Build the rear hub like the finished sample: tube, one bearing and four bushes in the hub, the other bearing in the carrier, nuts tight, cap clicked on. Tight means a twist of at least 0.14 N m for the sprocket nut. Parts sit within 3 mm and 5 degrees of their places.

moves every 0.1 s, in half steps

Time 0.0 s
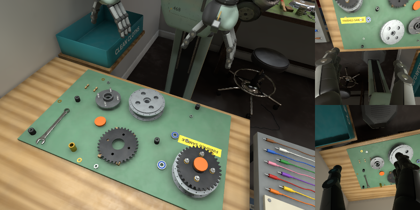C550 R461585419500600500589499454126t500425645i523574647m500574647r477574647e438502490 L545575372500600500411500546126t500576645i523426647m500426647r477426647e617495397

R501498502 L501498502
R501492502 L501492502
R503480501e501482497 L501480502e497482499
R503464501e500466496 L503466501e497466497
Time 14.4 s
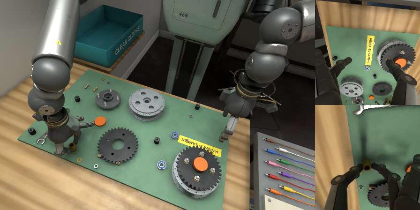C550 R438645323500600500530500595017t500482645i523602629m500516647r477599632e445546393 L565614332500600500466500406082t500555645i523398629m500456645r477398629e631513350

Rt500504499m500493498 Lt500492499m500511489
Rt500510495i500495504m500483492r500501499 Lt500492499m500510487
Rt500517492i500494505m500473486r500498502 Lt500491496m500510490
Rt500519491i500494505m500472485r500495504 Lt500490493m500504495
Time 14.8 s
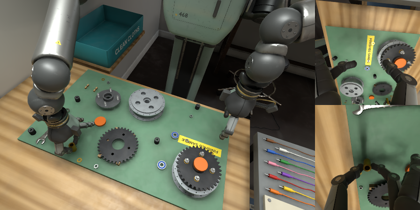C550 R438645323500600500530500595014t500483645i523598633m500514647r477597634e445546393 L565614332500600500466500406058t500545643i523398629m500469631r477398629e631513350

Ri500494505m500472485r500494504 Lt500490490m500503499
Ri500494505r500494504 Lt500490487
Ri500493505r500494504 Lt500491490m500502500
Ri500493504r500493504 Lt500495499m500504499
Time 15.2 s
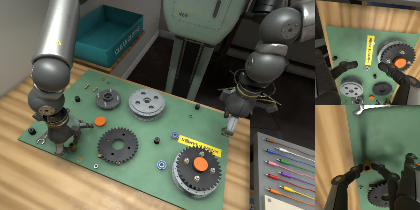C550 R438645323500600500530500595013t500483644i523591639m500514647r477589639e445546393 L565614332500600500466500406043t500532630i523398629m500471631r477398629e631513350

Lt500499504i500502502m500510496r500502502
Ri500495503r500495503 Lt500504502i500500499m500500499r500500499
Rt500514494i500496502m500478490r500497502 Lt500499497m500497501
R499494503t500505498i500499500m500492497r500501500 Li500499499r500499499
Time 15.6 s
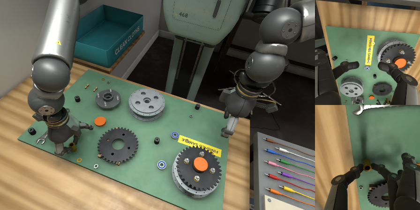C550 R438645323500600500530500595014t500483644i523584642m500515647r477584643e445546393 L565614332500600500466500406041t500532631i523401632m500473630r477401632e631513350

R499490503t500499500i500503498m500501500r500503498 Lt500500498m500501500
R502492504i500504498 Lt500497499i500499499m500509497r500499499
Rt500499500r500501499 Lt500498499i500496497m500499500r500496496
Rt500499500m500500499
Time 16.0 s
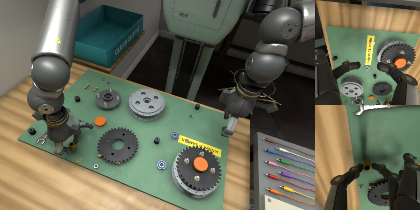C550 R438644323500600500530500595018t500481645i523588640m500517647r477586641e445545393 L565614332500600500466500406037t500530629i523399631m500476629r477401632e631513350

Rt500497500m500502500 Lt500499500i500497497r500496496
Rt500493500i500504497m500507500r500505497 Lr500497498
R499496503t500492500i500509494m500507500r500511493
R499486503t500495500i500511492r500512491 Lr500497497
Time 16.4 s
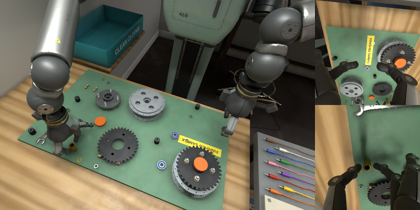C550 R438644323500600500530500595030t500475645i523594636m500523647r477594636e445545393 L565614332500600500466500406040t500530629i523398629m500472630r477399630e631513350

R502478504t500498500i500509493r500510492
R502474504i500506495r500504496
R501474502r500505495
R501478502i500502498
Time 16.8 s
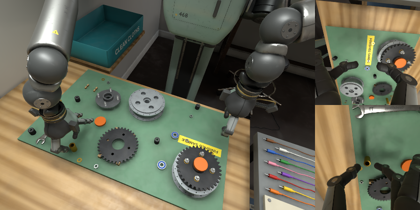C550 R438638323500600500530500595032t500474645i523602630m500524647r477597634e444542394 L565614332500600500466500406040t500530629i523397629m500472630r477397629e631513350

R501486502r500506495
R499492503
Rr500503497
Rr500502498
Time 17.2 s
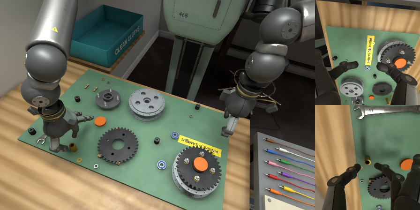C550 R438637323500600500530500595032t500474645i523602629m500524647r477601631e444541394 L565614332500600500466500406040t500530629i523397629m500472630r477397629e631513350

R502498504
hold
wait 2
R502508504
R504518503
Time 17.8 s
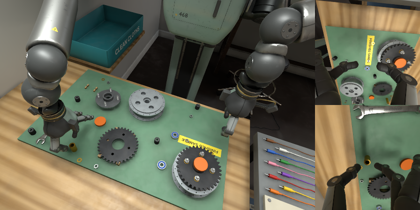C550 R438638323500600500530500595032t500474645i523602629m500524647r477602630e444541394 L565614332500600500466500406040t500530629i523397629m500472630r477397629e631513350

R504526503
R504528503t500502500m500498500
R502526504t500505500m500495500
R501520502m500495500
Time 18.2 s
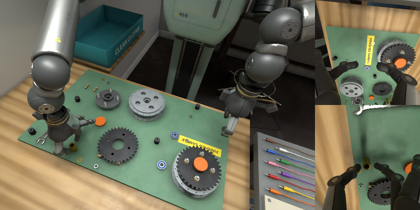C550 R439644323500600500530500595029t500476645i523602629m500522647r477602630e445545393 L565614331500600500466500406040t500530629i523397629m500472630r477397629e631513350

R501510502t500505500m500495500
Rt500505500m500495500
Rt500505500m500495500
Rt500505500m500495500
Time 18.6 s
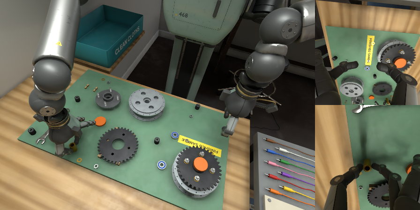C550 R439645323500600500530500595018t500481645i523602629m500517647r477602630e445546393 L565614332500600500466500406040t500530629i523397629m500472630r477397629e631513350

Rt500501500m500498500
Rt500507497i500498502m500488495r500498502
Rt500513494i500494505m500478489r500494505
Rt500518492i500494505m500472485
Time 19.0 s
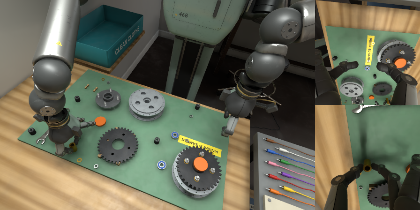C550 R439645323500600500530500595014t500483644i523599632m500515646r477599633e445546393 L565614332500600500466500406040t500530629i523397629m500472630r477397629e631513350

Ri500494505r500494505
Rt500518492i500494505r500494505
Ri500493505r500493505
Ri500493505
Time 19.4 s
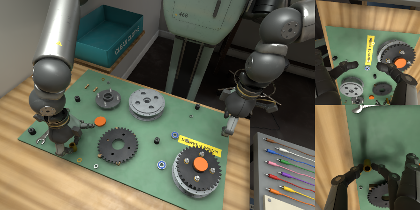C550 R439645323500600500530500595013t500483644i523591638m500514646r477591638e445546393 L565614332500600500466500406040t500530629i523397629m500472630r477397629e631513350

hold
Ri500495503r500495503
R502496504
R505482506r500495503
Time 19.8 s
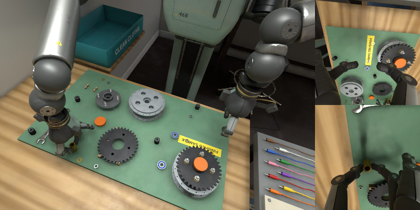C550 R439645323500600500530500595013t500483644i523586642m500514646r477586641e445546393 L565614331500600500466500406040t500530629i523397629m500472630r477397629e631513350

R513470514501500502500i500497502r500496502
R540468536502500504500
R568474558505502506500
R581476570506502508500i500500499r500497501
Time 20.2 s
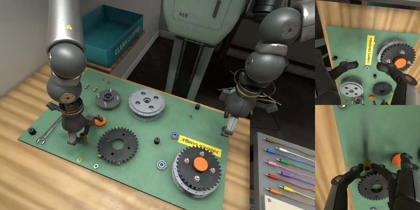C550 R449639332496600502530499595013t500483644i523584643m500514646r477583643e441540397 L565614332500600500466500406040t500530629i523397629m500472630r477397629e631513350

R586478572504502509500e495474512
R585478570506502508500i500499500r500497501e504472505
R588478571506502508500i500496502r500497501e518462496
R588478571506502508500i500495503e526462490
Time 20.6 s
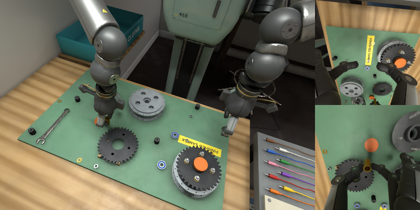C550 R468635346489599505532499595013t500483644i523581644m500514646r477578645e441533399 L565614332500600500466500406040t500530629i523397629m500472630r477397629e631513350

R586478572506502508500e538456486
R587478573506502508500e543458483
R587478573506502508500e550460480
R587478573506502508500e558464476
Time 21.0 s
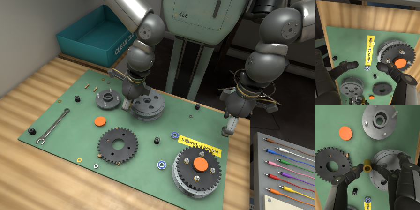C550 R486630362483598509533497594013t500483644i523579645m500514646r477578645e449524396 L565614332500600500466500406040t500530629i523397629m500472630r477397629e631513350

R584480573506504508500e562466477
R575484563505504506500e564468480
R560492551505502506500e560474482
R539506534
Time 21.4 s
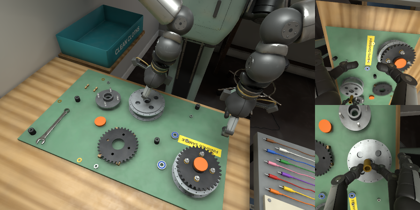C550 R502628374478597513535496594013t500483644i523579645m500514646r477578645e463517392 L565614332500600500466500406040t500530629i523397629m500472630r477397629e631513350

R519516517
R506522508
R500520504
R499512503
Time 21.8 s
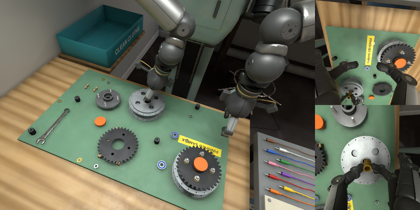C550 R503632375478597513535495593013t500483644i523579645m500514646r477578645e465519390 L565614331500600500466500406040t500530629i523397629m500472630r477397629e631513350

R499502503
hold
hold
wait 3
R498500501
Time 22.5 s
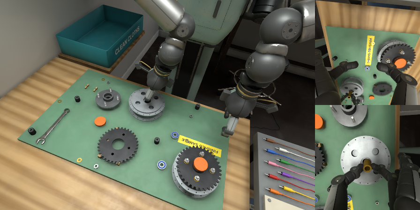C550 R503633375478597513535495593013t500483644i523579645m500514646r477578645e465520390 L565614331500600500466500406040t500530629i523397629m500472630r477397629e631513350

hold
hold
hold
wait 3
R500502500504500503500
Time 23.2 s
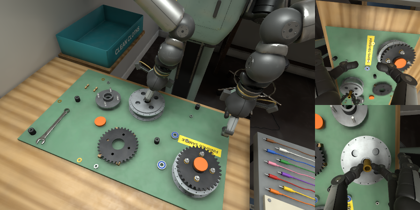C550 R503633375478597513535495593013t500483644i523579645m500514646r477578645e465520390 L565614332500600500466500406040t500530629i523397629m500472630r477397629e631513350

R501506497505500506500
R501506497
R500506500
R498506501
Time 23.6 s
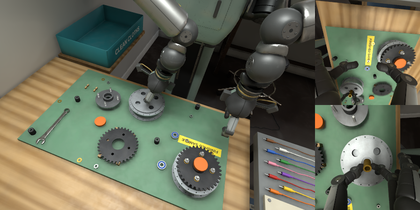C550 R503634374475596516535494593013t500483644i523579645m500514646r477578645e468521388 L565614331500600500466500406040t500530629i523397629m500472630r477397629e631513350

R499506503
R501504502
R503504501
hold
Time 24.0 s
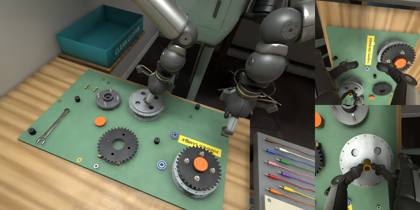C550 R504636374475596516535494593013t500483644i523579645m500514646r477578645e468522387 L565614331500600500466500406040t500530629i523397629m500472630r477397629e631513350

R501502502
R499500503497500495500
R497500504495500489500
R494500505491500482500
